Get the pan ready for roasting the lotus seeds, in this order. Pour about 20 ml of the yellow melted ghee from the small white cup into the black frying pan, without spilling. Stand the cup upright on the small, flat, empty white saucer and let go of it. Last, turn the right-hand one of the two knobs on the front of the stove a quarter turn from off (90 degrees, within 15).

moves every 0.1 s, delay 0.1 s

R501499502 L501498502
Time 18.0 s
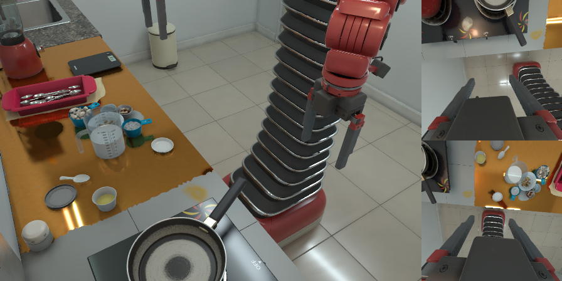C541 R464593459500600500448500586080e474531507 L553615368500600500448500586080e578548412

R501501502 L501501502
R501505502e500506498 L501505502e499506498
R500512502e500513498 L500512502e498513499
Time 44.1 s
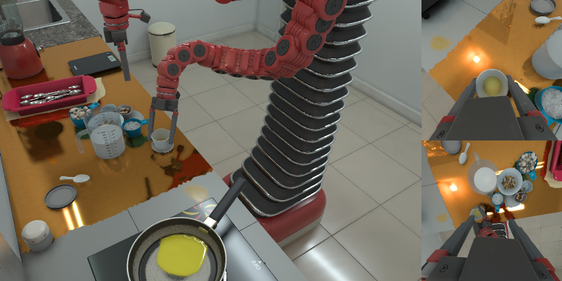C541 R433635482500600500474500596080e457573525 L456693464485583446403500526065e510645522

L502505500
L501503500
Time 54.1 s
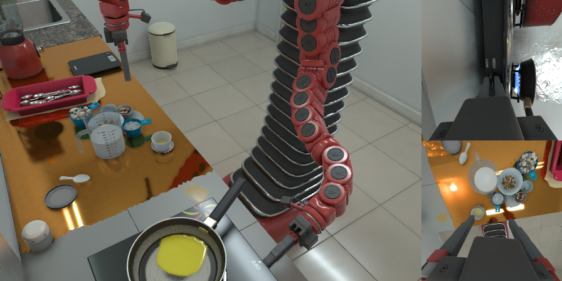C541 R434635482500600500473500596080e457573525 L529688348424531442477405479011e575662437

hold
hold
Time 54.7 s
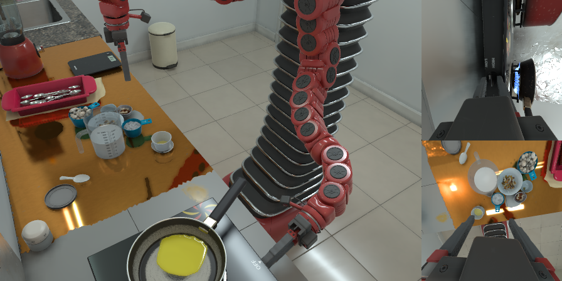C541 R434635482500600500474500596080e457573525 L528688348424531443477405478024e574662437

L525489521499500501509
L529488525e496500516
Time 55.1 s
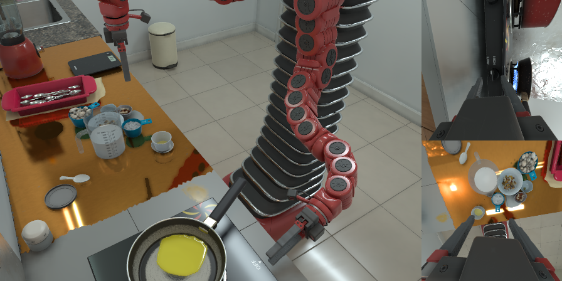C541 R434635482500600500473500596080e457573525 L535686354424531442478405479042e573663441

L514496515e499499507
L507498510e500500504
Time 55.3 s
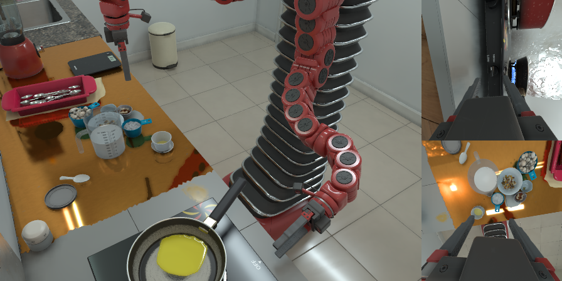C541 R434635482500600500474500596080e457573525 L538684357424530442478405479052e572662443

hold
hold
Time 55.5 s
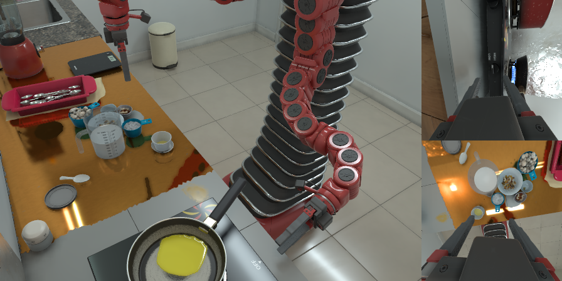C541 R434636482500600500474500596080e457573525 L540684359424531442478405478052e572662444

hold
hold
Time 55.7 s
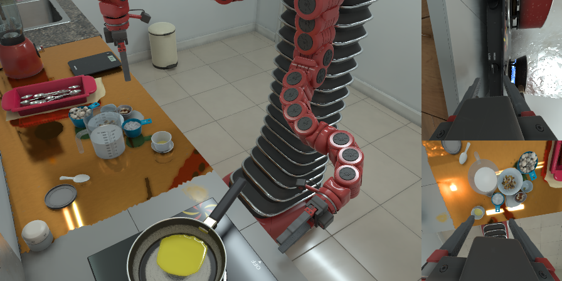C541 R434635482500600500473500596080e457573525 L540684360424531443478405478052e572662444

hold
hold
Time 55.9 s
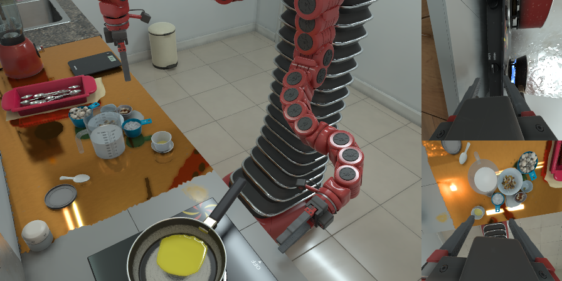C541 R434635482500600500474500596080e457573525 L540684360424531443478405478052e572662444

hold
hold
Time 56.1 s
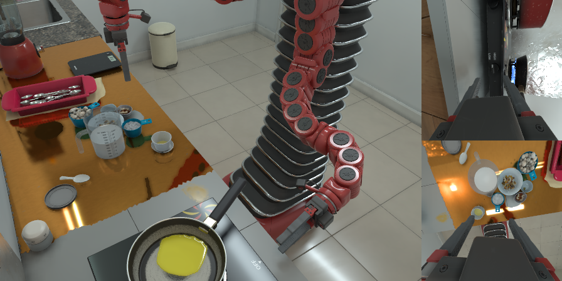C541 R434635482500600500473500596080e457573525 L540684360424531443478405478052e572662444

hold
hold
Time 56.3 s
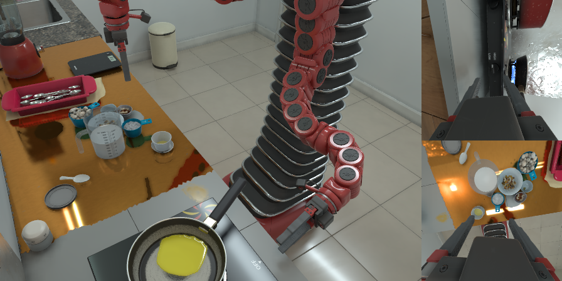C541 R434635482500600500473500596080e457573525 L540684360424531443478405478052e572662444

hold
hold
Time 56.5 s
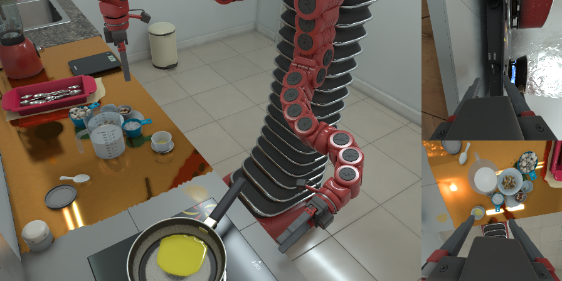C541 R434635482500600500474500596080e457573525 L540684360424531443478405478052e572662444

hold
hold
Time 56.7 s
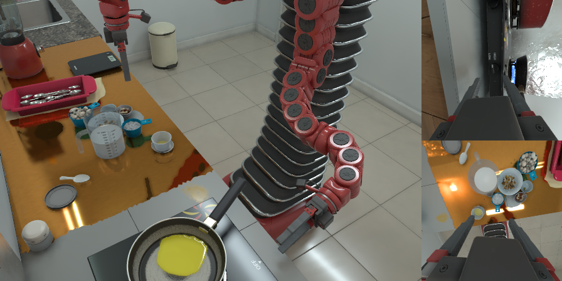C541 R434635482500600500473500596080e457573525 L540684360424531443478405478052e572662444

hold
hold
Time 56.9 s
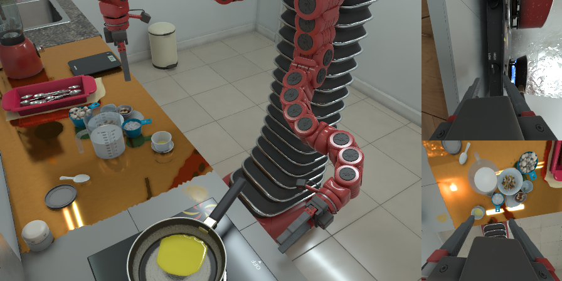C541 R434635482500600500473500596080e457573525 L540684360424531443478405478052e572662444

hold
hold
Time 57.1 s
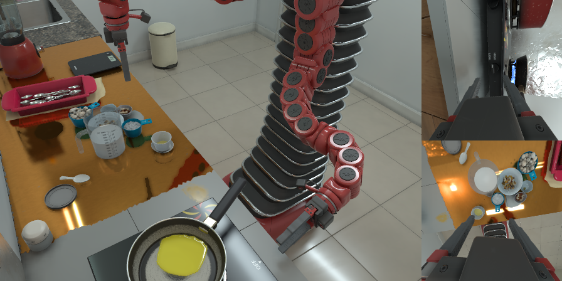C541 R434635482500600500473500596080e457573525 L540684360424531443478405478052e572662444

hold
hold
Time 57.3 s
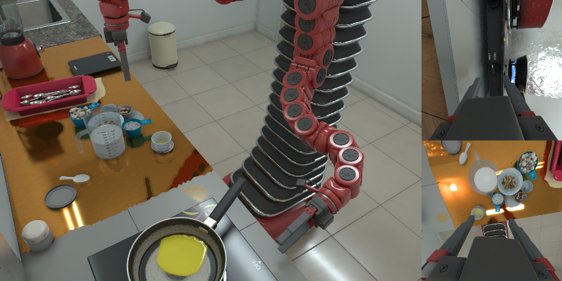C541 R434635482500600500473500596080e457573525 L540684360424531443478405478052e572662444

done
